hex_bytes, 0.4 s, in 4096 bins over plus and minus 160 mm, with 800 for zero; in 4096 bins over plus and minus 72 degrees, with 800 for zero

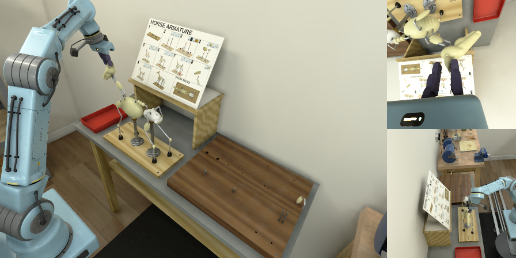R -338 363 890, 23 96 15, -78 9 62, 20. Base. Camera 714, 3 61 79, 100 -6 0

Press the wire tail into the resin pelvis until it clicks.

7717416A67FE80C7EAB91800800800
